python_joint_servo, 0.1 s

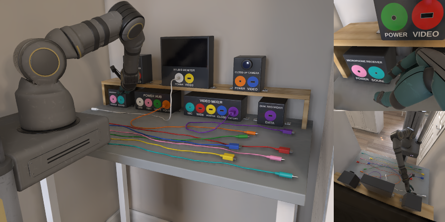R joints 27 65 45 92 -58 -10 66, 608 198 88, 5 79 -61, 100 -9 -4, 10, tips 12 24 105, 13 56 106, 5 37 62. Torso joints 580. Base. Camera -395 -588 363, 84 46 -28, 47 -88 -3
arm.servo_j([0.473, 1.135, 0.778, 1.607, -1.006, -0.183, 1.159])
arm.gripper.move(0.010)
arm.move_thumb(0.012, 0.024, 0.105)
arm.move_index(0.013, 0.056, 0.106)
arm.move_middle(0.005, 0.037, 0.062)
torso.move(0.580)
base.move(0.000, 0.000, 0.000)

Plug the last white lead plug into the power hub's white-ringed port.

arm.servo_j([0.440, 1.138, 0.775, 1.611, -1.000, -0.188, 1.148])
arm.gripper.move(0.011)
arm.move_thumb(0.012, 0.023, 0.105)
arm.move_index(0.012, 0.056, 0.105)
arm.move_middle(0.005, 0.037, 0.063)
